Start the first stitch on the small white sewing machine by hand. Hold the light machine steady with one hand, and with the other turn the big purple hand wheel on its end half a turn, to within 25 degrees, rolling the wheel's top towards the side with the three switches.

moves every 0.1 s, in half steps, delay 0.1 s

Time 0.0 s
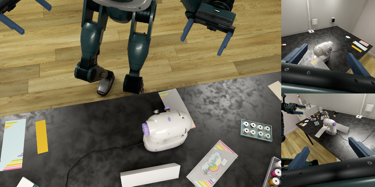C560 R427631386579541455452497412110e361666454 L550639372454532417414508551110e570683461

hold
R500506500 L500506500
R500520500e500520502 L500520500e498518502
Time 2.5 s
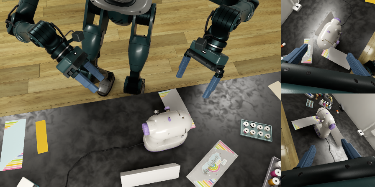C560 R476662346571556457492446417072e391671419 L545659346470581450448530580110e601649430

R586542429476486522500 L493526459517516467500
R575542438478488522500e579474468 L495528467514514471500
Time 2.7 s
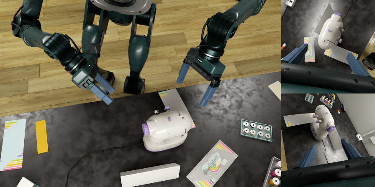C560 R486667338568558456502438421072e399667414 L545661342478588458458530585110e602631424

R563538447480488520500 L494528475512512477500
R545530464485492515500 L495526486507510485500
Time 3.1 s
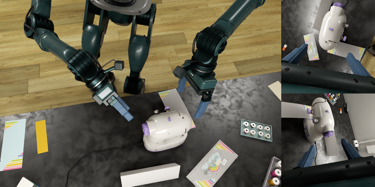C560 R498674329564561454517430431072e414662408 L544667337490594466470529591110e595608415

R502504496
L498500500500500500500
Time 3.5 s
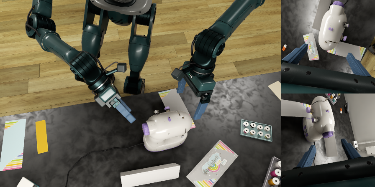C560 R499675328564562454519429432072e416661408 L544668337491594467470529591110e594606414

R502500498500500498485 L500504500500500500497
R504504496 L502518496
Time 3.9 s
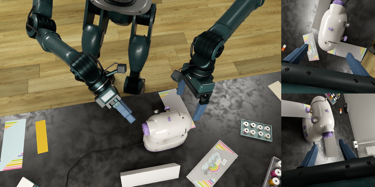C560 R499676327564561454518429432057e416661408 L544671336491594467470529591104e594606413

R522522482 L498572478500500500497
R524524482 L496572478
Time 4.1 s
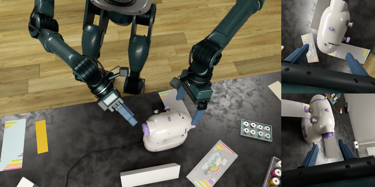C560 R501678325564561454518429431057e418661408 L544678334491594467470529591101e593606411

R521522484 L494560479500502500497
R515516487 L495542484
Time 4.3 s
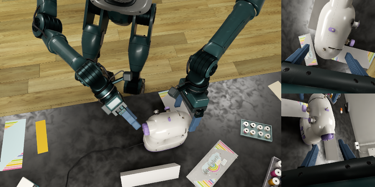C560 R504681323564561454518429431057e422660407 L544685332491594468470528591098e590606407

R511510493 L497528490
L498514496
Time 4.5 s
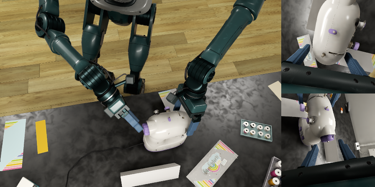C560 R505682322564561454518429432057e425659407 L543689330491594468471528591098e588606404

R502500500
hold
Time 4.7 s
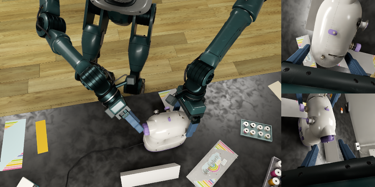C560 R506683322564561454518429432057e426659407 L543691330491594468471529591098e587606403

L500498500500500500460
L500500500500500500460
L500500500500500500460
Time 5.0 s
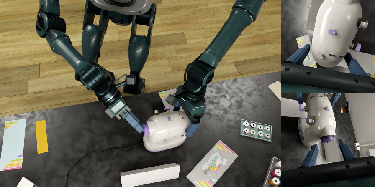C560 R506683322564561454518429432057e426659407 L543690330491594468471529591093e587606403

L500500500500500500460
L500500502500500500490
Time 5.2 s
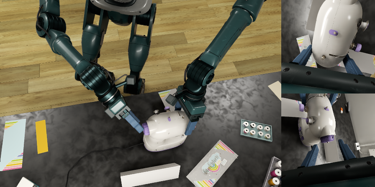C560 R506683322564561454518429432057e426659407 L543690330491594467471529591081e587606403

L500500502500500500490
L500500500500500500490
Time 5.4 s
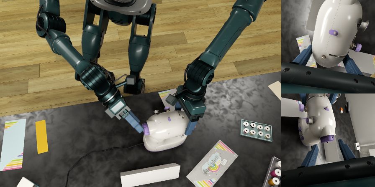C560 R506683322564561454518429432057e426659407 L543690330491594467471529591080e587606403

hold
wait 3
R508508495
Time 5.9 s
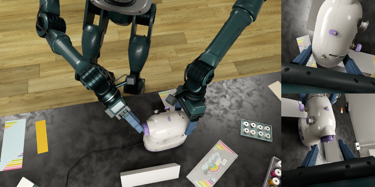C560 R506683322564561454518429432057e426659407 L543690330491594467471529591080e587606403

R519516490
R519516488
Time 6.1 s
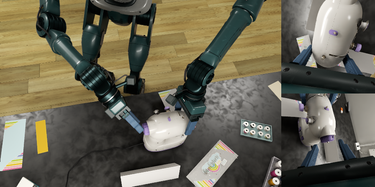C560 R506683322564561454518429431057e427658407 L543690330491594467471529591080e587606403

R515510491
R508506495
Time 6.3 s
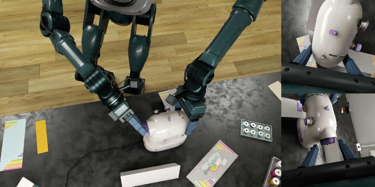C560 R509685320564561454518429431057e430657407 L543690330491594467471529591080e587606403

R502502498
hold
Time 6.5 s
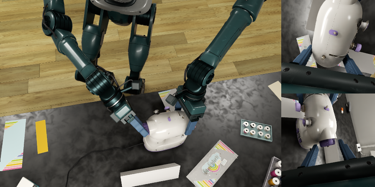C560 R510686320564561454518429432057e432656407 L543690330491594467471529591080e587606403

R498500500500500500460
R500500500500500500460
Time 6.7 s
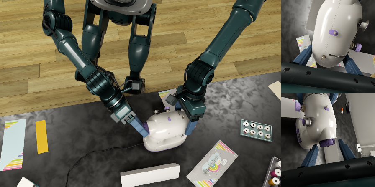C560 R510686320564561454518429432057e432656407 L543690330491594467471529591080e587606403

R500500500500500500460
R500500500500500500460
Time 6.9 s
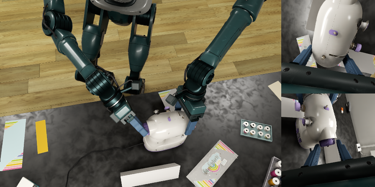C560 R509686320564561454518429432042e432656407 L543690330491594467471529591080e587606403

R500500500500500500490
R500500500500500500490
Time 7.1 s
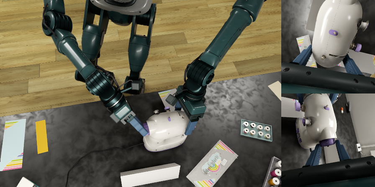C560 R509686320564561454518429432041e432656407 L543690330491594467471529591080e587606403

R500500500500500500490
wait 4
R500500500490500497500
R500498500478500494500
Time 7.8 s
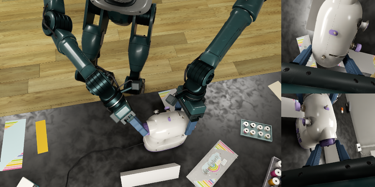C560 R509686320564561453518429432041e432656407 L543690330491594467471529591080e587606403

R500498498469502491500
R498498498459502491500
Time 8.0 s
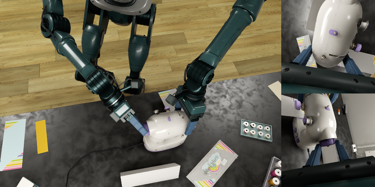C560 R510686320566554447516422440041e429660408 L543690330491594467471529591080e587606403

R498498498455502488500
R498496498453502488500 L500500502
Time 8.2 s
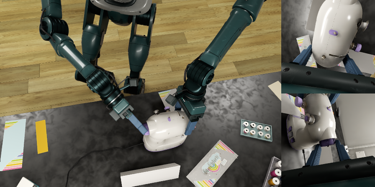C560 R510686320568541439512412454041e426666411 L543690329491594468471529591080e587606403

R498496498453502488500
R500496498455500488500
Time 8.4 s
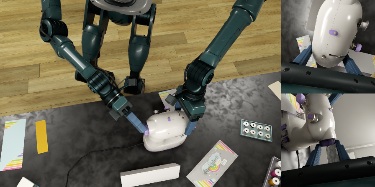C560 R510685320569527433508405470041e424671413 L543690330491594467471529591080e587606403

R502498498455500488500
R500500498455502488500
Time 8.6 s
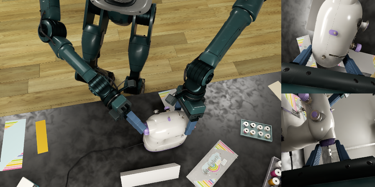C560 R510685319571512430504401487041e422672414 L543690330491594467471529591080e587606403

R500500498457502488500
R500502496461502489500
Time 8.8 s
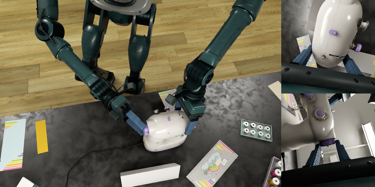C560 R510685320571495429499400506041e421669412 L543690330491594467471529591080e587606403

R500502498471502492500
R500502498480502494516
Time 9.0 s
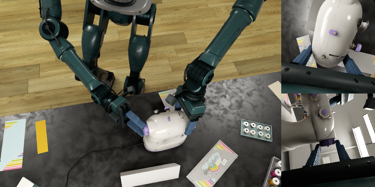C560 R510684320571482432495402520041e425668412 L543690330491594467471529591080e587606403

hold
R500502498
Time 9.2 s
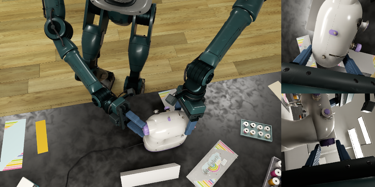C560 R509685319570477433493404526047e430668412 L543690330491594467471529591080e587606403

hold
hold
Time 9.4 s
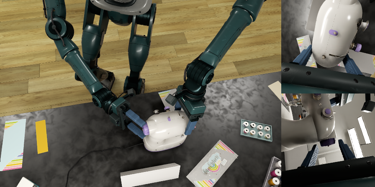C560 R510685320570477432493404526057e430668413 L543690330491594467471529591080e587606403

R500500498510502503500
R500502498524500506500
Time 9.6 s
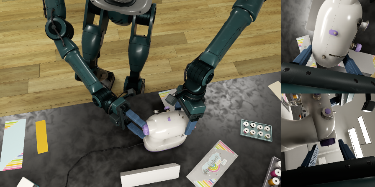C560 R510685319570478432494403525057e430668413 L543690330491594467471529591080e587606403

R500502500537500509500
R500500500547500512500
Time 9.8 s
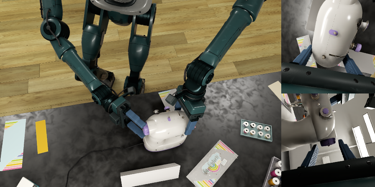C560 R510685319570487430497401514057e426668412 L543690330491594467471529591080e587606403

R504498502545498512500
R502500502541496511500e516534525
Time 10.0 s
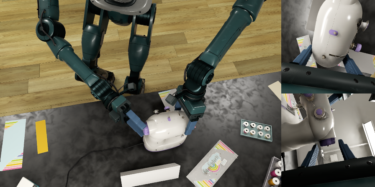C560 R510685319570503429501400496057e421670413 L543690330491594467471529591080e587606403

R498504502541498511500
R496504500545500514500
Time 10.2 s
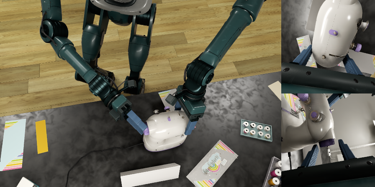C560 R510685319570517431505402481057e423673415 L543690330491594467471529591080e587606403

R500504500551500514500
R502504500555500515500e517438463
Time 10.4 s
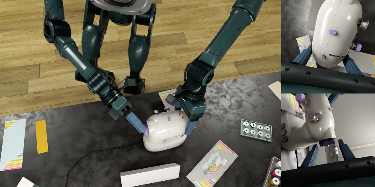C560 R510685319569532435510407464057e426674416 L543690330491594467471529591080e587606403

R502506502553500514500e515424459
R500504502541500511500
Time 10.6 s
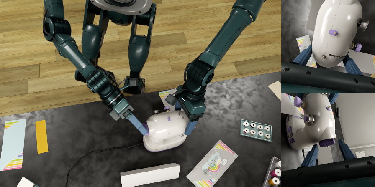C560 R510686319567549443514417446057e428667412 L543690330491594467471529591080e587606403

R500500502529500508460
R500500502516500503460
